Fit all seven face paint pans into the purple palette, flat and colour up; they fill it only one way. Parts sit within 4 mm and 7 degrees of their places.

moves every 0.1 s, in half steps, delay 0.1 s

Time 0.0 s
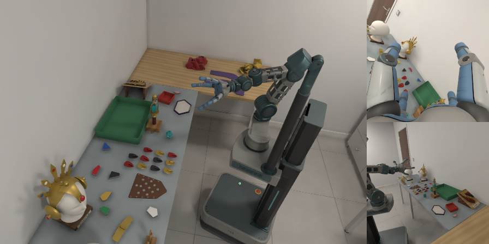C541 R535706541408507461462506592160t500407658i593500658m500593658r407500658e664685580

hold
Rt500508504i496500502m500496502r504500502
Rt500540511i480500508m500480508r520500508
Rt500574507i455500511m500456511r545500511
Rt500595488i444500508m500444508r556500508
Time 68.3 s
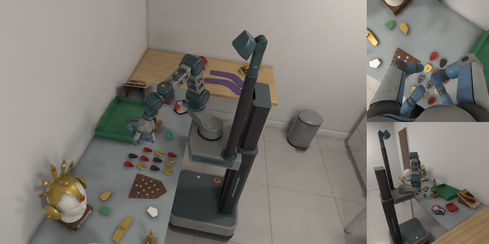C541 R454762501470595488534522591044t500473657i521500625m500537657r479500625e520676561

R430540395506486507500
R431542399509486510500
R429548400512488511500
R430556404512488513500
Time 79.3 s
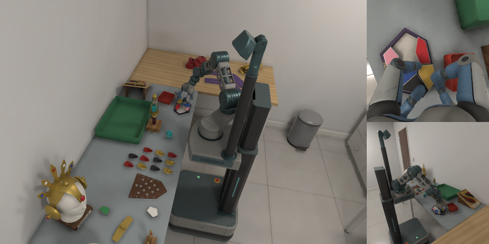C541 R514809660456588483463500593049t500467658i521500625m500535658r479500625e568701630

Rt500493500m500511499
Rt500499500m500505500
Rt500503500m500500499
Rt500504500m500497500
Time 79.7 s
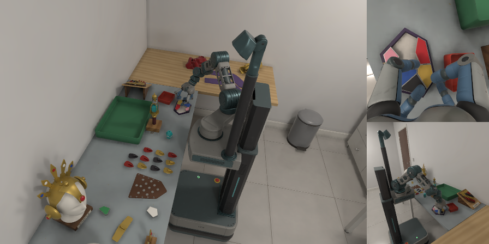C541 R514809660456588483463500593066t500461658i521500625m500546658r479500625e568701630

hold
Rm500498500
Rt500501500
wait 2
R499482498501498502500
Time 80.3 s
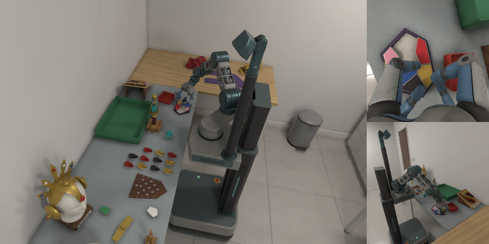C541 R514809660456588483463500593059t500465658i521500625m500543658r479500625e568701630

R500464494
R497454470502500499500
R491458440503500497500
R484464409507500494500e498446421
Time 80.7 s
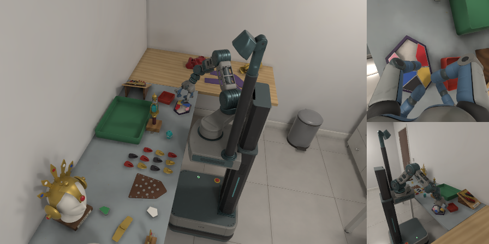C541 R514802656456588484463498593059t500465658i521500625m500543658r479500625e569696626

R478472390510500491500
R472478377516500489500
R469482374521500486500
R467484372523500485500
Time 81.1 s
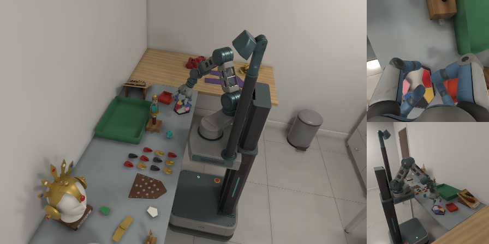C541 R509796633462592492463492593059t500465658i521500625m500543658r479500625e567684608

R467488372525500484500e487464400
R465492373525500484500
R462490371525500484500
R459492372518500489500
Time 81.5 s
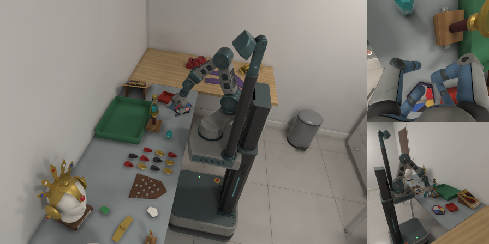C541 R503794606472595510462479590059t500465658i521500625m500543658r479500625e564676587

R459496374509500495500
R459496374498498501500
R457496375491496505500e467502478
R458498377487494504500e459500487
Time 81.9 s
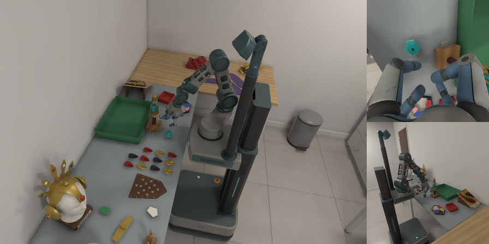C541 R494793580474595514461476589059t500465658i521500625m500543658r479500625e557675577

R456500379485494504500e445500491
R455500380485494504500e435500490
R453500381486494502500e428502481
R453500381486494502500e425504472
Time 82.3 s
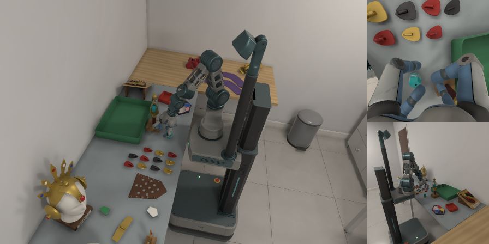C541 R485793554471596504458483589059t500465658i521500625m500543658r479500625e546675575

R453500381486496502500e420504463
R450500379488496501500e422506454
R448502380490494501500e430514445
R449504382490494501500
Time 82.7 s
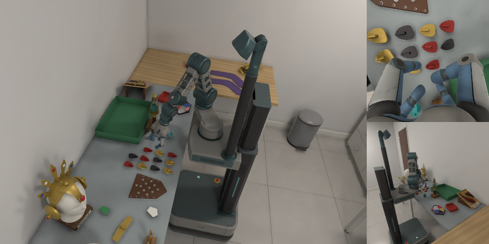C541 R474793529470595495455491589059t500465658i521500625m500543658r479500625e530676567

R447502382490494501500
R445502383490496501500
R445504383492496500500
R443506383490496503500
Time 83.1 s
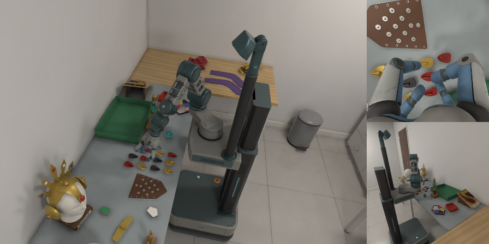C541 R463793504471595488453497588059t500465658i521500625m500543658r479500625e517681554

R442506386491496505500
R442508386490496509500
R442510386491496511500e461546430
R440510386491496511500e464552433
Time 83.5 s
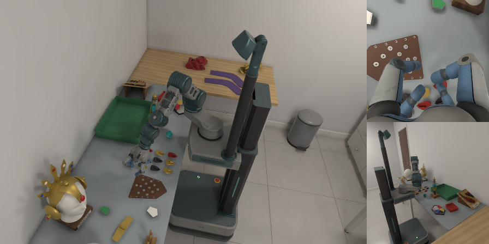C541 R451795479468593481450500587059t500465658i521500625m500543658r479500625e506689539

R436510389493496510500
R435512390493496512500
R435516390495496510500
R435518398496498507500
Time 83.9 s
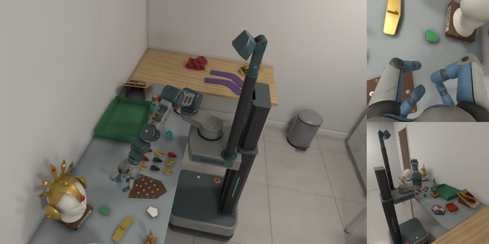C541 R438798455463590477448501586059t500465658i521500625m500543658r479500625e498700523

R438520408498498507500
R444520423
R452520435499498504500
R464524454
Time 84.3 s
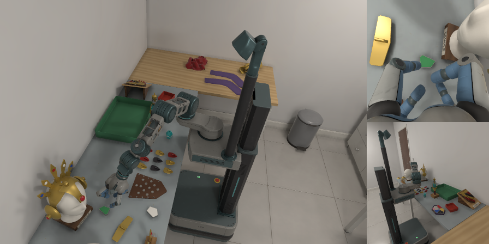C541 R426802436461589476447500585059t500465658i521500625m500543658r479500625e489711507

R475526472499498502500
R486516489
R493504498
hold
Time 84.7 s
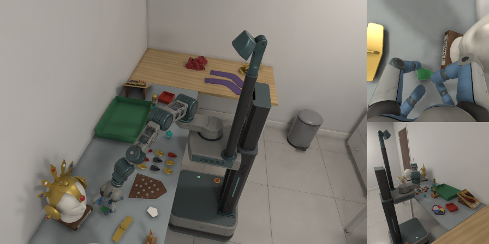C541 R422806430460588475446500584059t500465658i521500625m500543658r479500625e485718500

hold
hold
R501500502
hold
R501500502
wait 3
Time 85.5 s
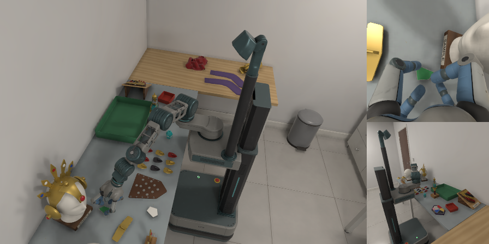C541 R422806431460588475446500584059t500465658i521500625m500543658r479500625e485718500

Rt500492500
hold
hold
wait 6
R500512500
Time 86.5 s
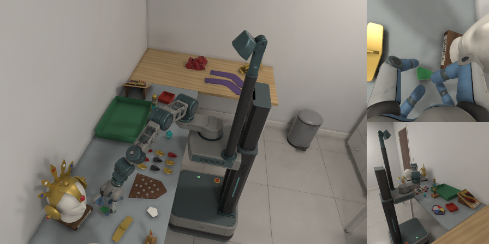C541 R422806431460588475446500584066t500457658i521500625m500543658r479500625e485718500

R500524500498500501500
R500530500
R500526500
R500520500
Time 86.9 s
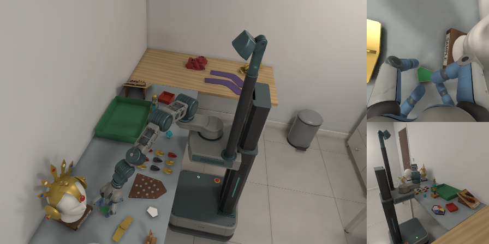C541 R422810431460588474446500584066t500457658i521500625m500543658r479500625e485720500

R499514498
hold
R500502500
hold
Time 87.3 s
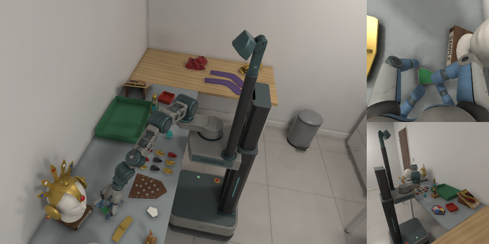C541 R421813430460588474446500584066t500457658i521500625m500543658r479500625e484722499

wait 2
Rt500512500m500488500
hold
Rm500490500
hold
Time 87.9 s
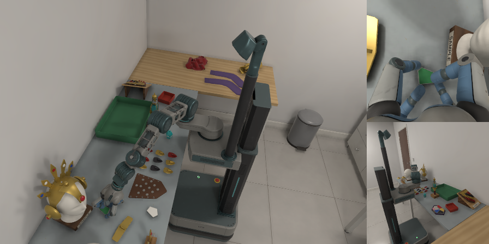C541 R421813430460588474446500584050t500466658i521500625m500535658r479500625e484722499

Rt500503499m500494499
Rt500505498m500491497
Rt500506497m500489496
Rt500507497m500487495
Rt500508497m500486494
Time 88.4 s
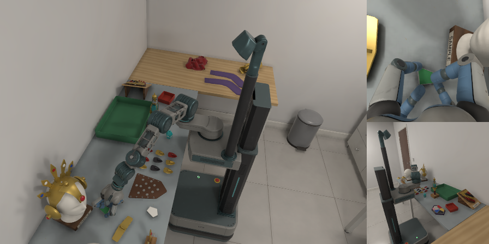C541 R421813430460588474446500584045t500468658i521500625m500533658r479500625e484722499

Rt500509497m500485494
hold
hold
R500480500
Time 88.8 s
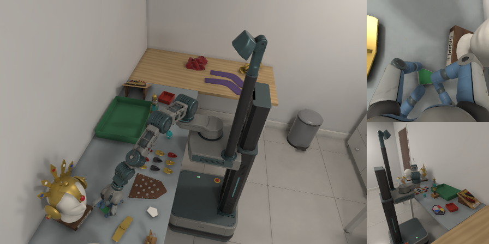C541 R421813430460588474446500584044t500468657i521500625m500532658r479500625e484722499

R501460502502498499500
R506438507508488500500e506470513
R513426517515478500500
R527414536518470499500
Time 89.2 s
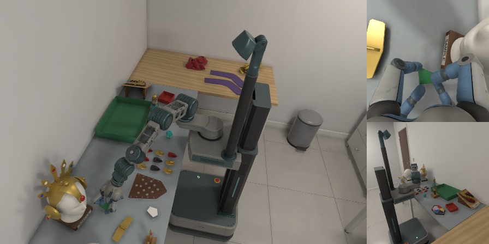C541 R422804431461589475442497581044t500468657i521500625m500532658r479500625e485718501

R542412557522464498500
R555422575522460498500
R563434588522458498500
R568446597520458498500
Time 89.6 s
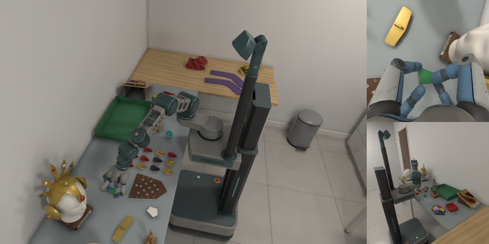C541 R432787444467592479422487562044t500468657i521500625m500532658r479500625e490703511

R567454601519458501500
R568464605518456503500
R569470609516456506500
R568476611517458508500
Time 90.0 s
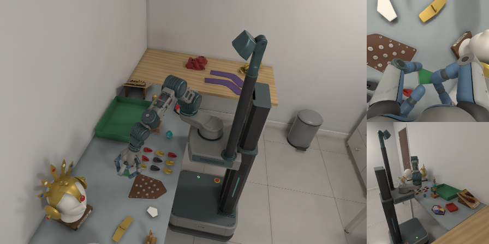C541 R446778465471594481408478533044t500468657i521500625m500532658r479500625e500689530

R566478612517458508500
R564482613519458507500
R564486613521458506500
R563488615523458506500
